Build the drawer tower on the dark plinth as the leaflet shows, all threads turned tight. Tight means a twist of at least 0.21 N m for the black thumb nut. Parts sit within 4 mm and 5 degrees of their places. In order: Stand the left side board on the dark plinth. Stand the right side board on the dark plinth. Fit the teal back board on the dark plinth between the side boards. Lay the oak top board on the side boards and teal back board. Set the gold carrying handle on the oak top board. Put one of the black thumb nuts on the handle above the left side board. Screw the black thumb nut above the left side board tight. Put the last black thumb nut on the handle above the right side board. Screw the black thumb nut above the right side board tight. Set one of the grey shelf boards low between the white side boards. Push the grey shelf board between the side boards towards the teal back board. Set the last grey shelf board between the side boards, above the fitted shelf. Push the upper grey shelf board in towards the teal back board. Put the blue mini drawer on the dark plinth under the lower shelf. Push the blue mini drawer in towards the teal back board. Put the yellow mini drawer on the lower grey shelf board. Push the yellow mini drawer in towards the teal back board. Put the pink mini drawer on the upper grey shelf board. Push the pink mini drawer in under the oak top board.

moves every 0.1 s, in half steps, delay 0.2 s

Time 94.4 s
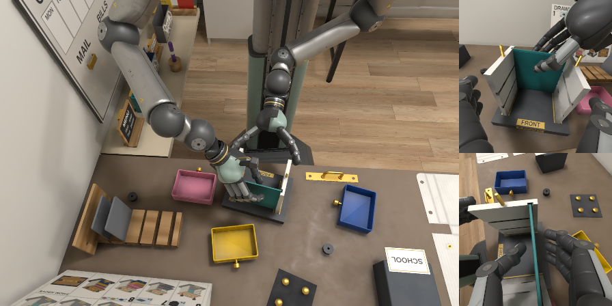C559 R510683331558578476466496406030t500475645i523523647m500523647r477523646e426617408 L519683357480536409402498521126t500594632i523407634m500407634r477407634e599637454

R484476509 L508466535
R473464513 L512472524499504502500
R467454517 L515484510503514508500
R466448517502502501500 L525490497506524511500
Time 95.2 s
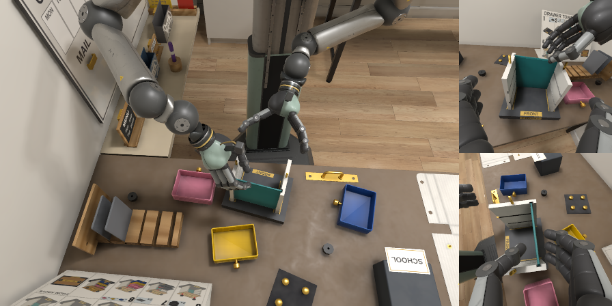C559 R501669335557579475464497407030t500475645i523523647m500523647r477523646e416608412 L525674364464539415407490535126t500594632i523407634m500407634r477407634e619635455

R470446510507510503500 L555478485511534515500
R479462509506506502500 L558476484512534513500
R494482504 L560476485512534513500
L563474482512534513500
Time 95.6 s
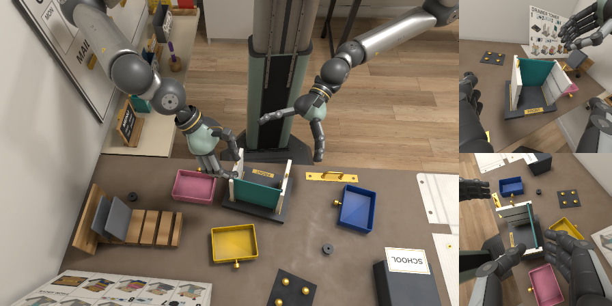C559 R493656337552581475456501410030t500475645i523523647m500523647r477523646e409597412 L537669360437540433422475558126t500594632i523407634m500407634r477407634e653622438

L566472479512534513500
L566470479512534513500
L566470479512532513500
L557472480511528511500
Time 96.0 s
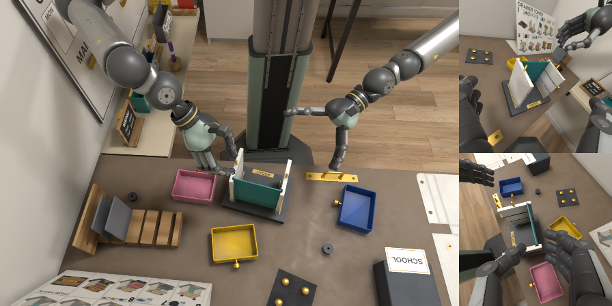C559 R493654337552582475456501410030t500475645i523523647m500523647r477523646e408597412 L548664357421539452439464571126t500594632i523407634m500407634r477407634e667609429

L547476484509522510500
L530484490506514507500
hold
R499498504 L502498501500502500500
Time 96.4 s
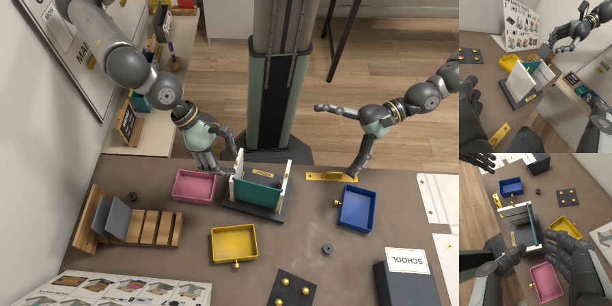C559 R493655337552582475456501410030t500475645i523523647m500523647r477523646e408597412 L562658353410534474459453578126t500594632i523407634m500407634r477407634e675597421

hold
L499498502
hold
hold
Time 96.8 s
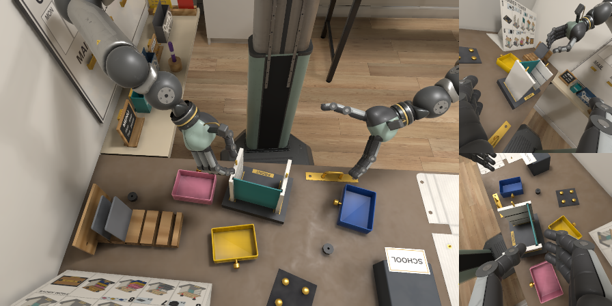C559 R492654337552582475456501410030t500475645i523523647m500523647r477523646e408597412 L563658353409534476461452578126t500594632i523407634m500407634r477407634e675597420

R500498500 L497498501
hold
R499500502
hold
hold
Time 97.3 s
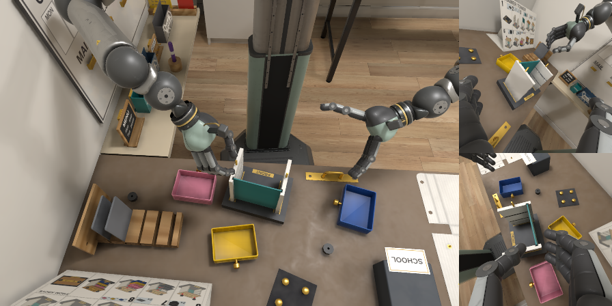C559 R492654337552582475456501410030t500475645i523523647m500523647r477523646e408597412 L562658353409534476461452578126t500594632i523407634m500407634r477407634e675597420

B501501501
B505508510
L501500503 B512521524
R507498498 B518533535
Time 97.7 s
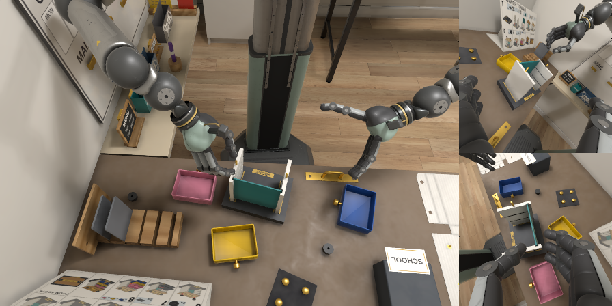C559 R493655337552582476456501410030t500475645i523523647m500523647r477523646e409597412 L563658352409534475460452578126t500594632i523407634m500407634r477407634e675597420

B520536538
R514498497499500502500 B517529532
R499498504 B509516519
hold
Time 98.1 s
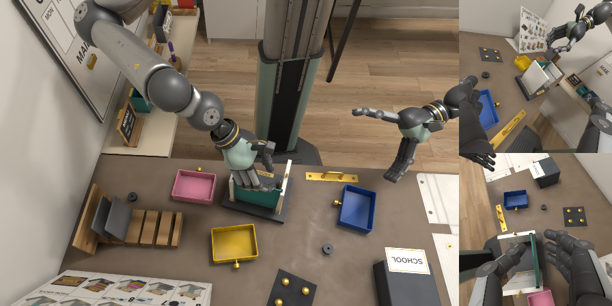C559 R520655325554582481465501406030t500475645i523523647m500523647r477523646e425597393 L587658348412534466453452574126t500594632i523407634m500407634r477407634e689597427

hold
hold
hold
hold
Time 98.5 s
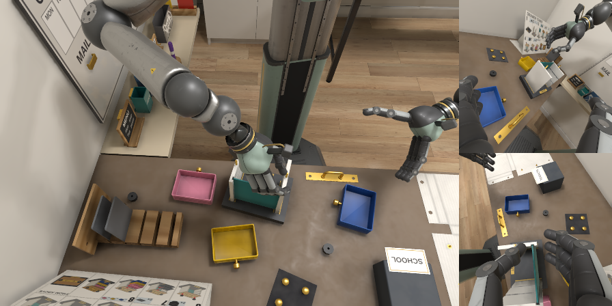C559 R521654325555581482467501406030t500475645i523523647m500523647r477523646e430596389 L588657350413535465451452573126t500594632i523407634m500407634r477407634e693597430

hold
hold
hold
hold
